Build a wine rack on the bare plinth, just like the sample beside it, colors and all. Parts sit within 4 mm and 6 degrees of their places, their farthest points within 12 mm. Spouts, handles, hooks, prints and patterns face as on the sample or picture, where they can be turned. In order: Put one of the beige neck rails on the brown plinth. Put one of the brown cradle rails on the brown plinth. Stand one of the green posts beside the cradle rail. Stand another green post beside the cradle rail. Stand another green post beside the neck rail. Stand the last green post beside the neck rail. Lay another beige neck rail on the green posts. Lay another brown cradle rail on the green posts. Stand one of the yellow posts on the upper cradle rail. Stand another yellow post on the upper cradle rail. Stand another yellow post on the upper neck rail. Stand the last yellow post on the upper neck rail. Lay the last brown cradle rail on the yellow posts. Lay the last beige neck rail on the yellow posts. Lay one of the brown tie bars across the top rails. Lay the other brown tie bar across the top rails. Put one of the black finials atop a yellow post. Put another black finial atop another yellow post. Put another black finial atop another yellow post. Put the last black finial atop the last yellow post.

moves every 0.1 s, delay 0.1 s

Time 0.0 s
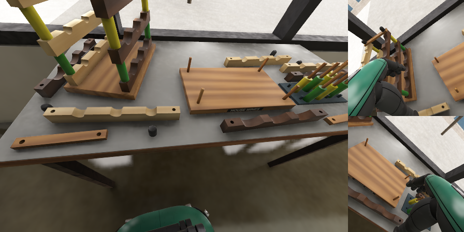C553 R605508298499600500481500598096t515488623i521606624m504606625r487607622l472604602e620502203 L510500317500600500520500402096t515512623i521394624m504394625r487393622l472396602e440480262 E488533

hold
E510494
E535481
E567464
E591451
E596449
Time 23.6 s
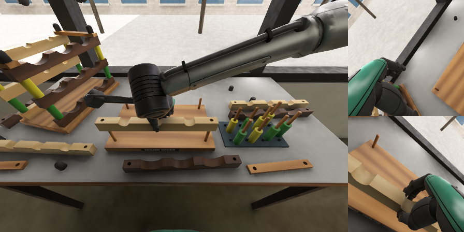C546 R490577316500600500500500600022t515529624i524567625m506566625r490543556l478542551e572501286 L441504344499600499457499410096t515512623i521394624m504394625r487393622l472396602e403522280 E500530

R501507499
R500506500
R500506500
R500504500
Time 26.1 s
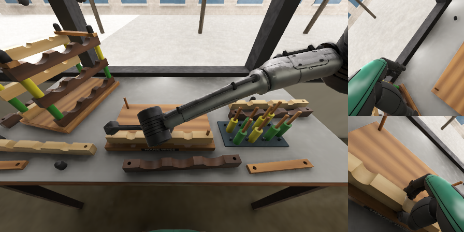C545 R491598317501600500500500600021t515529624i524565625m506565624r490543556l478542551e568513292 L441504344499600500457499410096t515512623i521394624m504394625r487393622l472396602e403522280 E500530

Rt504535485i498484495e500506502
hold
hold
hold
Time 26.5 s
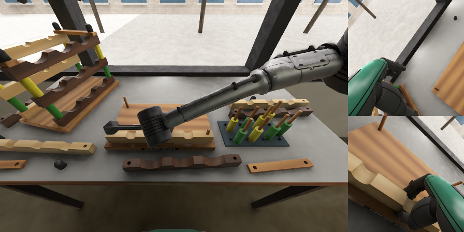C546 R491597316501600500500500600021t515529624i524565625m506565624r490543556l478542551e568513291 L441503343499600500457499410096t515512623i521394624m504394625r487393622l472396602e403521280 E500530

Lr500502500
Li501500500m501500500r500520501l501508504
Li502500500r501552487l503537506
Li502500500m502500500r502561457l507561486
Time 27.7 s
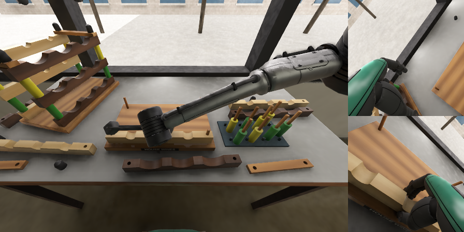C546 R491597316502600500500500600023t515528625i524566625m506566625r490543556l478542551e568513291 L439504344499600500457499410090t515507624i523404626m506400625r490460566l478461560e402522280 E500530

Rt500499500i500502500m500502500 L457515495t500488500i500511500m500512500e473505476
Rt500498500i500502500m500502500 L446521492t500488500i500511500m500512500e471514472
R499498500t500494500i500505500m500505500r500499501l500499501 L446529490t500488500i500511500m500512500e471520469
R499493500t500490499i500509500m500509500r500499502l500500503 L469539482500496500500t500489500i500505500m500510500
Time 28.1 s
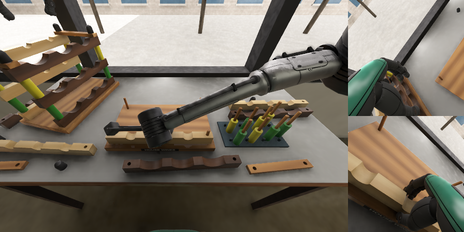C545 R491597316501600500500500600029t515525625i524569625m506569625r490543556l478542551e568513291 L421511342499600500457499410060t515492624i524419626m506415625r490460566l478461560e393524271 E500530

R500487500t500493499i500506500m500506500r500498506l500499504 L499546474500493500500t500497500i500503500m500505500
R503474501t500496500m500503500r500499504l501497504 L530543470500492500500t500498500m500503500
R508463502500499501500l501498504 L548536472499492500500i500502500
R521456507500497501500r500500502l501499503 L558531474499492500500t500492499i500505499m500504499r500499498l501500498
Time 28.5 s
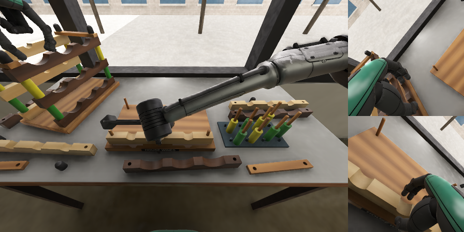C545 R491590317501600500500500600044t515517624i524576625m506576625r490541561l478539556e570511290 L423528332500600500466500406047t515485625i524423626m506423625r490460566l478461560e382533255 E500530

R534455512500495500500e544481479 L560529476499493500500t500499500i500501500m500501500r500499500l501500500
R542455515500494500500t500501500r500500502l500500502e549485474 L560528476500493500500t500499500i500499500r500500501
R545458516500493500500r500500502e552492471 L560527476500492500500t500502500e509503519
R550464517499492500500r500500502e553502469 L559527476500492499500m500499500
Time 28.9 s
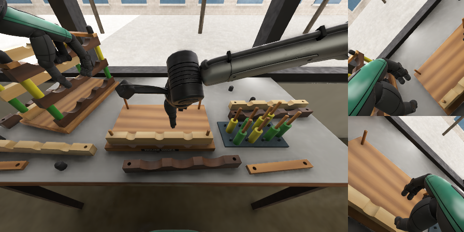C546 R504572321500600501493499600044t515517624i524576625m506576625r490541563l479539559e586503282 L447539321499600500476500403043t515482624i524425625m506425625r490460566l479461560e381536255 E500530

R554471518499491499500r500500502e551507467 L559526476499492499500
R557479519500491499500e546513467 L560527476499492499500
R558486520500491500500e541518467 L560527477500492500500e536501544
R560492521500491500500e536521469 L560527477500492500500e539486542
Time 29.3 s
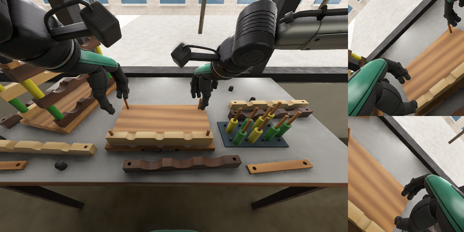C545 R526561329500600500480500598043t515517624i524576625m506576625r490541565l478539559e606506269 L471551311499600500487500401044t515483624i524424625m506424625r490460566l479461560e390538268 E500530

R560496521499492499500e530521471 L560527476499493499500e542471537
R561499521499492499500e524520474 L558528476499493499500e547463533
R559503520500492500500e519519477 L555533477500493499500e552461528
R552516518500491500500 L548542481500493500500e553476525
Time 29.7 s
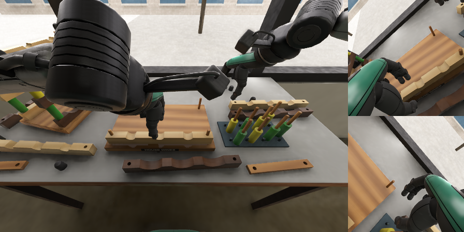C546 R550559337500600499469501595043t515517624i524576625m506576625r490541566l478539559e619514257 L495562301499600500498500400044t515483624i524424625m506424625r490460566l479461560e407528284 E500530

R542530514500491499500 L540550484500495500500e549500522
R524541509500493499500 L526553489499497499500e537517515
R508541504500495500500 L515549494
R499531500500497500500 L505536497
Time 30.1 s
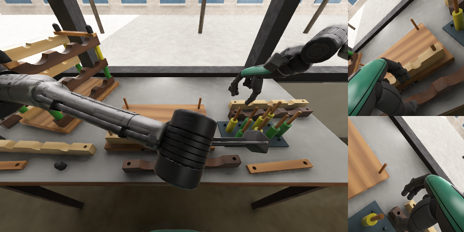C546 R564572342500600499459501591043t515517624i524576625m506576625r490541566l478539559e623522251 L509582295499600500504500400044t515483624i524424625m506424625r490460566l479461560e427525292 E500530

R498520499 L501524498
R499509499 L500511499
hold
hold
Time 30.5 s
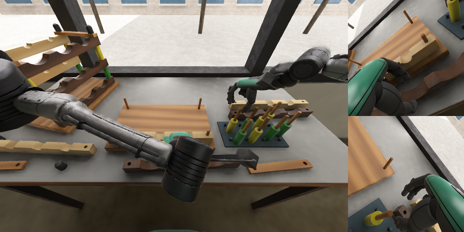C545 R564579342500600499457501590043t515517624i524576625m506576625r490541566l478539559e624524251 L510591295500600500504500400044t515483624i524424625m506424625r490460566l479461560e429531294 E500530

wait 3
L500505501t500499500i500501500
L500512501t500492499i500504499m500503499r500500499l500500499
L500520501t500498500i500502500m500502500l500501500
L500523501t500495500i500503500m500503500e504508501
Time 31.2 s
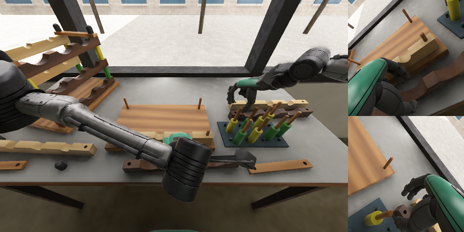C545 R564579342500600499457501590043t515517624i524576625m506576625r490541566l478539559e624524251 L510594295500600500504500400038t515479624i524427625m506425625r490460566l479461559e430533294 E500530

R500500500 L500521500t501488498i499506499m500506499r500500498l500500498
L500516500t500499500i500501500m500501500r500500501l500499500
L500509500t499504501i500498501l500500501
Lt499508501l500500501
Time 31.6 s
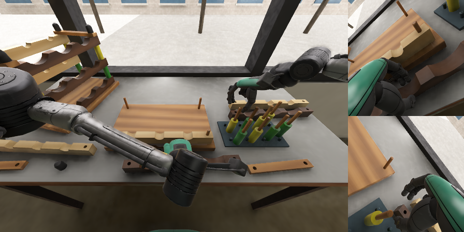C546 R564579342500600499457501590043t515517624i524576625m506576625r490541566l478539559e624524251 L510601295500600500504500400027t516472623i523430625m506430624r490460565l479461558e431535294 E500530

Lt500504500
Lt500501500
Lt500497500i500504499m500502500
Lt500495500i500507499m500504500
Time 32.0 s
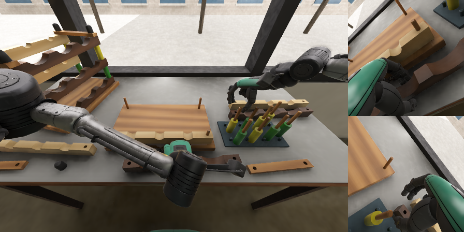C546 R564579342500600499457501590043t515517624i524576625m506576625r490541566l478539559e624524251 L510602295500600500504500400036t515479624i524428626m506428625r490460566l479461559e431536294 E500530

Li500506500m500504500
Lt500496500i500504500m500504500
Lt500497500i500498500m500504500
Lt500501500m500504500
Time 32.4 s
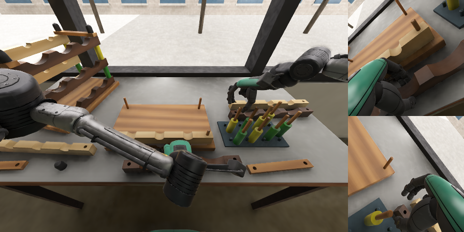C546 R564579342500600499457501590043t515517624i524576625m506576625r490541566l478539559e624524251 L510602295500600500504500400027t515474624i524433625m506433625r490460566l479461559e431536294 E500530

Lm500504500
Lt501492498i500505499m500503499r500500499l500500499
Lt502481495i499510498m500505497r500500497l500500497
Lt502474492i498513497m500508496l501500497
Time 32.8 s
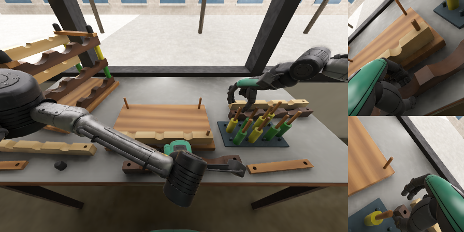C546 R564579342500600499457501590043t515517624i524576625m506576625r490541566l478539559e624524251 L510602295500600500504500400025t515474624i524434625m506435625r490460566l479461559e431536294 E500530

Lt502477493m500510496r500500497
Lm499511496r500500497l501499498
Lr500500497l501500498
Li499511497r500500497l500500498
L500498500r500500497l500500498
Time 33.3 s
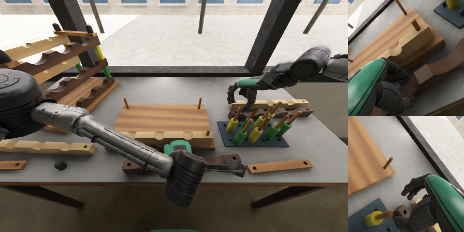C546 R564579342500600499457501590043t515517624i524576625m506576625r490541566l478539559e624524251 L510602295500600500504500400023t515472624i523434625m506434625r491460561l479460555e431536294 E500530

L500493500
L500485500t502478493m500510496r500499498l500499498
L500470500
L499456501e497478497
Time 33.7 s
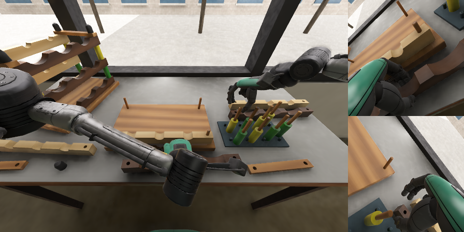C546 R564579342500600499457501590043t515517624i524576625m506576625r490541566l478539559e624524251 L510600295500600500504500400023t515472624i523434625m506435625r491460559l479460553e430535294 E500530

L498445507500501501500r499499499l500499499e491472496
L495441517e487471493
L490451534500501500500e478480491
L485465549500502500500t501478493r500499499e474488489
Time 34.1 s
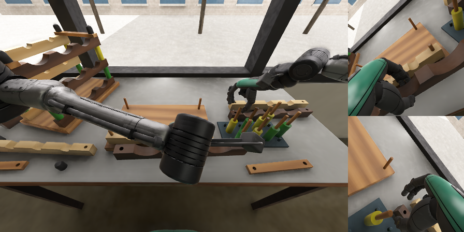C545 R564579342500600499457501590043t515517624i524576625m506576625r490541566l478539559e624524252 L509580299499600500503500400023t515472624i523434625m506434625r490459557l478459551e427525293 E500530

L482483559e475500491
L481494563501501499500e481503492
L481503564501501499500r500499499e487507495
L481504565e492507497
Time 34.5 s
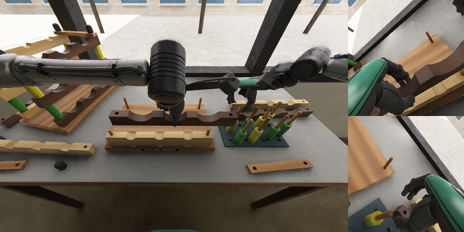C546 R564579342500600499457501590043t515517624i524576625m506576625r490541566l478539559e624524251 L503571321499600499501499400022t515472624i523434625m506434625r490458556l478459551e418523289 E500530

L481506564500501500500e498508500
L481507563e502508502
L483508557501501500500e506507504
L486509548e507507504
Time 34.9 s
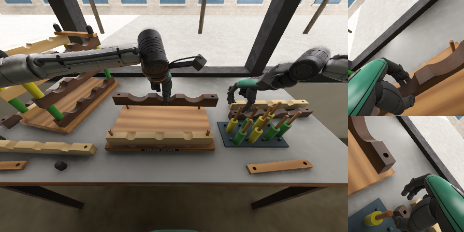C545 R564579342500600499457501590043t515517624i524576625m506576625r490541566l478539559e624524251 L495573347499600498500498400022t515472624i523434625m506434625r490457556l478459551e416526289 E500530

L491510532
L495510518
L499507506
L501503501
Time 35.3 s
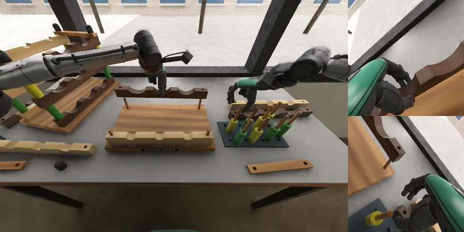C546 R564579342500600499457501590043t515517624i524576625m506576625r490541566l478539559e624524251 L491577362499600499499499400023t514472624i523434625m506434625r490457556l478459551e419528290 E500530

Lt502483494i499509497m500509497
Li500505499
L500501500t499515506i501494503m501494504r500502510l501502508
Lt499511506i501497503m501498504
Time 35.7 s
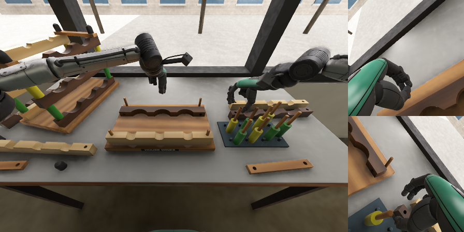C546 R564579342500600499457501590043t515517624i524576625m506576625r490541566l478539559e624524251 L491577362499600500499500400000t516453619i523444623m506445621r490458556l478459551e419529290 E500530

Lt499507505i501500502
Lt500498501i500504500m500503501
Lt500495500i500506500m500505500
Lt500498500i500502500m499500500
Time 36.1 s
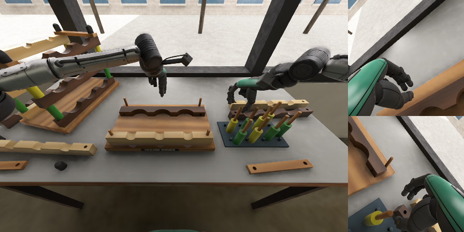C546 R564579342500600499457501590043t515517624i524576625m506576625r490541566l478539559e624524251 L491578362499600500499500400005t515462625i524442626m507443625r490459566l479461559e419529290 E500530

L500501498501500500500t500509500i500493500m500493500
L500503495504500500500t500515500i500486500m500486500
L499507491508500500500t500516500i500485500m500486500
L499510487512500500500
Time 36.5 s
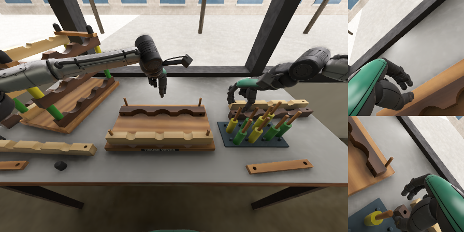C546 R564579342500600499457501590043t515517624i524576625m506576625r490541566l478539559e624524251 L491578362499600502499502400015t515467625i524438626m506438625r490459566l479461559e418529290 E500530

L499513486515500500500
L500514487516500500500
L500512490511501500500
L500510494505501500500
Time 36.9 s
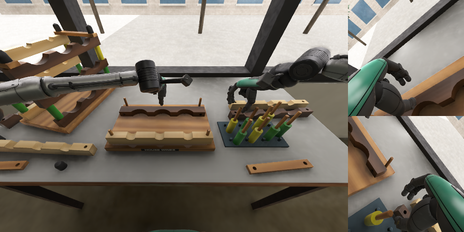C546 R564579342500600499457501590043t515517624i524576625m506576625r490541566l478539559e624524251 L491584357499597524499524403034t515477624i524428626m506429625r490459566l479461559e412534287 E500530

L500507498
hold
hold
hold
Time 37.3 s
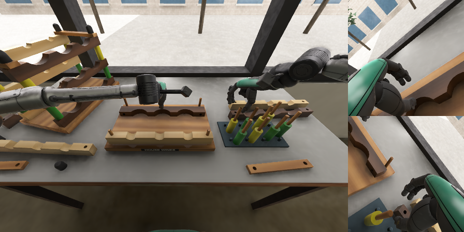C546 R564579342500600499457501590043t515517624i524576625m506576625r490541566l478539559e624524251 L491586356500597526498526403034t515477625i524428626m506429625r490459566l479461559e411535287 E500530

L500504499
L500508500e500501500
L500515500e501503501
L500517500501499500500
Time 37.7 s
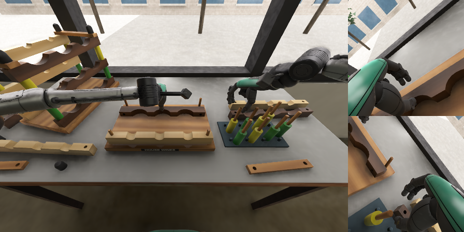C545 R564579342500600499457501590043t515517624i524576625m506576625r490541566l478539559e624524251 L491588356499597525498525403034t515477625i524428626m506429625r490459566l479461559e411535287 E500530

L500517499
L500511500
L500505500
hold
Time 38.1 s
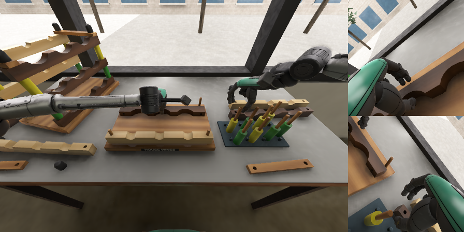C546 R564579342500600499457501590043t515517624i524576625m506576625r490541566l478539559e624524251 L491594356499597526499526403034t515477625i524428626m506429625r490459566l479461559e412537287 E500530

hold
Lt500496500i500503500m500503500
Lt500493500i500506500m500505500
Lm500505500
Lt500495500i500506500m500505500
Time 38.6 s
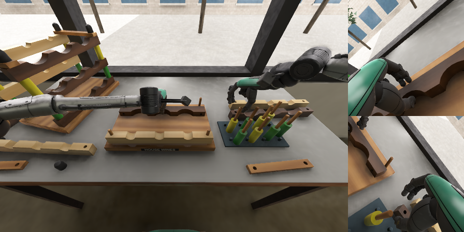C546 R564579342500600499457501590043t515517624i524576625m506576625r490541566l478539559e624524251 L491594356499597526499526403026t515473625i524433626m506432625r490459566l479461559e412538287 E500530

Lt500496500i500506500m500505500
Lt500496500i500506500m500505500
Lt500500499i500501500m500503500
Lt501491497i499505498m500503498r500500499
Lt502481494i498509497m500507497r500500497l500500498
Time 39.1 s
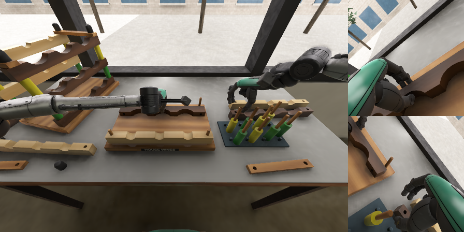C546 R564579342500600499457501590043t515517624i524576625m506576625r490541566l478539559e624524251 L491594356499597526499526403018t515470624i524438626m506438626r490459566l479461559e412538287 E500530

Lt503475491i498512496m500510495
Lr500500497l501500497
Li498513495m499511495r500500497
Ll501500498
Lr500500497l500500498
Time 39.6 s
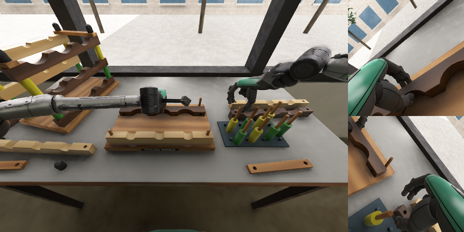C546 R564579342500600499457501590043t515517624i524576625m506576625r490541566l478539559e624524251 L491594356499597526499526403015t515468624i523438625m506438625r490460561l479461556e412538287 E500530

hold
Lr500499497l500500498
hold
L500495498r499499498l500499498
L500491493
L500487482
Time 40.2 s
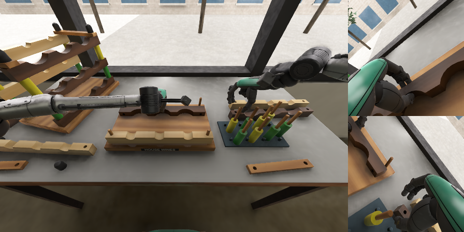C546 R564579342500600499457501590043t515517624i524576625m506576625r490541566l478539559e624524251 L491593355499597526499526403015t515468624i523439625m506438625r490459557l479460552e412537287 E500530

L500486470i499512496r500499499l500499499e490492494
L500488463e489493493
L500493463e490496494
L500501473499500500500e494501496
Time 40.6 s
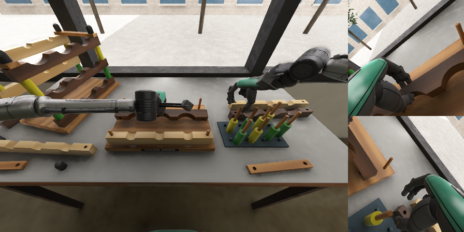C545 R564579342500600499457501590043t515517624i524576625m506576625r490541566l478539559e624524252 L491589342500596527499527404014t515468624i524439625m506439624r490458556l478459551e408535284 E500530

L500506485e496502498
L500504494
hold
hold
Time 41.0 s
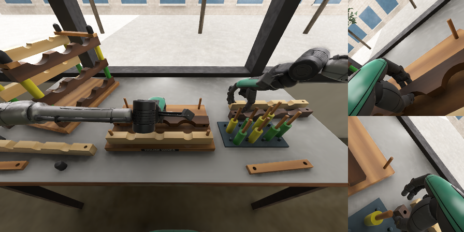C546 R564579342500600499457501590043t515517624i524576625m506576625r490541566l478539559e624524251 L491591338499597526499526403014t515468624i524439625m506439625r490458556l478459551e407536284 E500530

L500499500
L500499501499500500500
L500499503493500500500
L500498505487500500500
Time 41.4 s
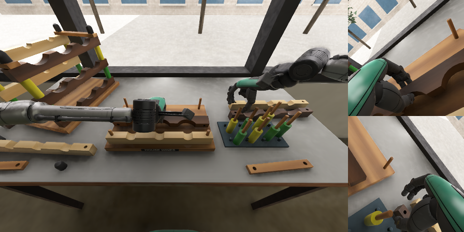C545 R564579342500600499457501590043t515517624i524576625m506576625r490541566l478539559e624524251 L491591338499597524499524403014t515468624i524439625m506439624r490458556l478459551e407536284 E500530

L500499507484500500500
L500501506483500500500
L500502506483500500500
L500502506483500500500
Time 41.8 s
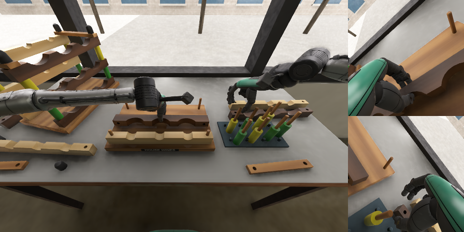C545 R564579342500600499457501590043t515517624i524576625m506576625r490541566l478539559e624524251 L491591340499600502499502400014t515468624i524439625m506439624r490458556l478459551e409535285 E500530

L500503507483500500500e512497507
L500503507483500500500e513497507
L500502507483500500500
L500501506483500500500
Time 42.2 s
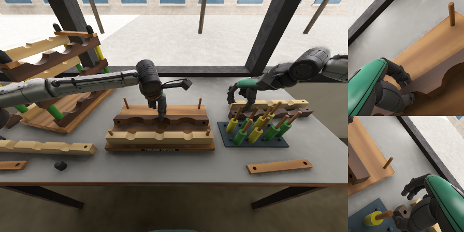C546 R564579342500600499457501590043t515517624i524576625m506576625r490541566l478539559e624524251 L491593342499597478499478403014t515468624i524439625m506439625r490458556l478459551e414534288 E500530

L500502506483500500500
L500502506483500500500
L500502506483500500500
L500502506484500500500
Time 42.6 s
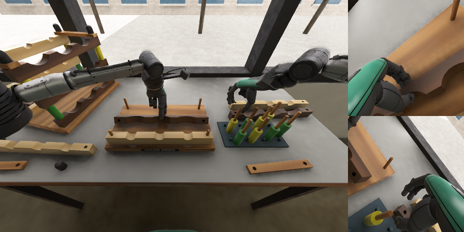C545 R564579342500600499457501590043t515517624i524576625m506576625r490541566l478539559e624524251 L491594343498589454499454411014t515468624i524439625m506438625r490458556l478459551e421535291 E500530

L500503506484500500500
L499503505484500500500
L500501503490500500500
hold
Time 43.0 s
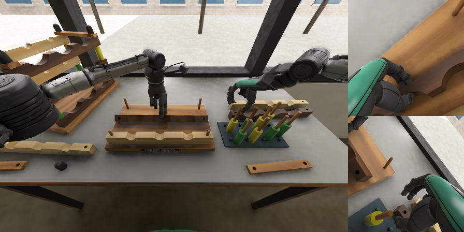C545 R564579342500600499457501590043t515517624i524576625m506576625r490541566l478539559e624524251 L491595345499576435499435424014t515468624i524439625m506438625r490458556l478459551e431538294 E500530

hold
hold
hold
L500500500
L500501500
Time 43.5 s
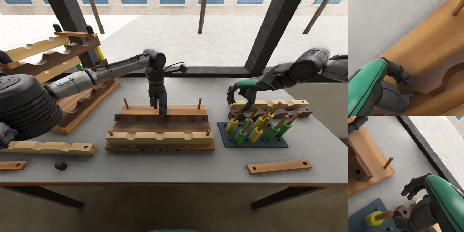C545 R564579342500600499457501590043t515517624i524576625m506576625r490541566l478539559e624524251 L491595345498576435499435424014t515468624i524439625m506438625r490458556l478459551e433538294 E500530

hold
L500500500499500500500
hold
Lt502477491m500509496r500499499
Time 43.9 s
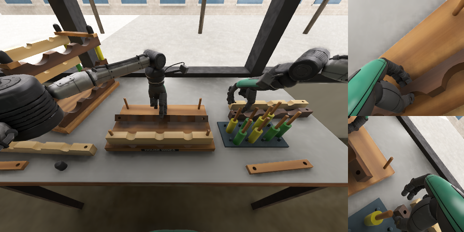C545 R564579342500600499457501590043t515517624i524576625m506576625r490541566l478539559e624524251 L491595345498575434499434425014t515468624i524439625m506439624r490458556l478459551e434538295 E500530

hold
L500501499
hold
hold
L500501501506500500500t502482494i498509497m499507498
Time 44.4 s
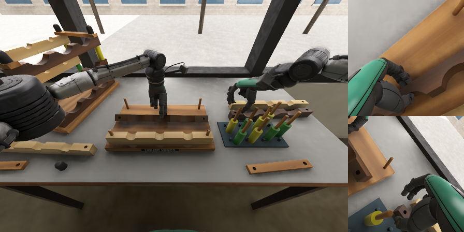C545 R564579342500600499457501590043t515517624i524576625m506576625r490541566l478539559e624524252 L491595345498575434499434425014t515468624i524439625m507439624r490457556l478459551e434538295 E500530

L500500503512500500500t501494498i499503499m500502499
L499499504515500500500t501500500i500499500m500499500e480493496
L499499505515500500500t500501500i500498500m500498500
L500499506515500500500i500497500m500498500
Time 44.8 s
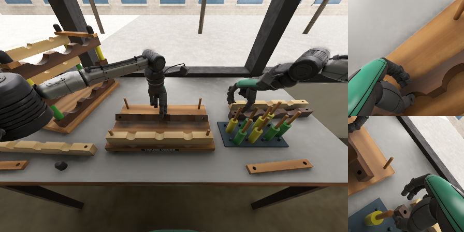C546 R564579342500600499457501590043t515517624i524576625m506576625r490541566l478539559e624524252 L491595347498586449499449414019t515471624i524438625m507437625r490457556l478459551e427536293 E500530

L500498506515500500500t500501500i500497500m500498500
L500497505515500500500t500504500i500494500m500494500r500501501l500501501
L500497504515500500500t500511500i500489500m500488500r500501502l501502503
L500496504515500500500t500511500i500489500m500488500r500502506l501502505
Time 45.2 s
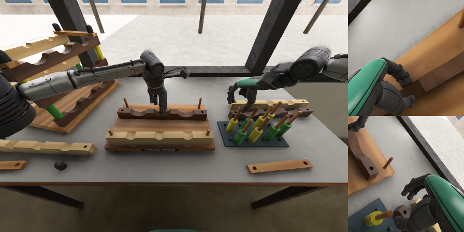C546 R564579342500600499457501590043t515517624i524576625m506576625r490541566l478539559e624524251 L491594349498594465499465406027t515474624i524433625m507432625r490458556l478459552e423535292 E500530

L499496504514500500500m500493500r500501504
L500492503509500500500
L500487502r500502503l500500502
L500478502r500502503e501488500
